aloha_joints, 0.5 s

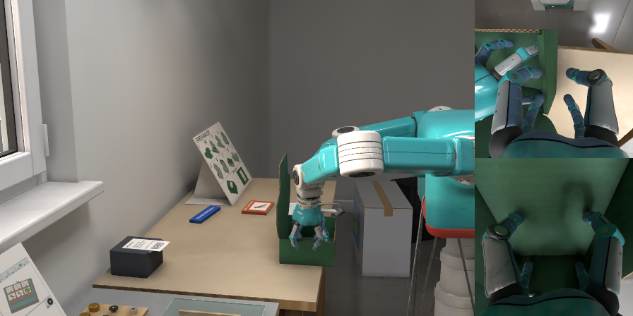R joints 85 9 -82 69 87 -68 -61, 441 97 775, -2 21 -98, -73 67 15, 114, tips 0 -62 123, 61 0 123, 0 66 122, -64 0 123. L joints 90 61 -96 110 98 -52 21, 442 175 829, 3 -27 -96, -74 65 -21, 52, tips 0 33 123, 34 0 123, 0 -32 122, -33 0 123. Torso joints 369. Base. Camera 280 1746 1410, 22 -95 -21, -98 -22 -1
[1.568, 1.063, -1.675, 1.923, 1.705, -0.914, 0.362, 0.41, 0.000, 0.033, 0.123, 0.034, 0.000, 0.123, 0.000, -0.032, 0.122, -0.033, 0.000, 0.123, 1.481, 0.159, -1.426, 1.210, 1.514, -1.183, -1.060, 0.91, 0.000, -0.062, 0.123, 0.061, 0.000, 0.123, 0.000, 0.066, 0.122, -0.064, 0.000, 0.123, 0.369, 0.000, 0.000, 0.000]

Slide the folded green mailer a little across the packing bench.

[1.556, 1.033, -1.685, 1.892, 1.719, -0.929, 0.349, 0.55, 0.000, 0.034, 0.123, 0.034, 0.000, 0.123, 0.000, -0.049, 0.127, -0.033, 0.000, 0.123, 1.481, 0.164, -1.423, 1.206, 1.518, -1.187, -1.070, 0.88, 0.000, -0.061, 0.123, 0.061, 0.000, 0.123, 0.000, 0.062, 0.123, -0.062, 0.000, 0.123, 0.368, 0.000, 0.000, 0.000]
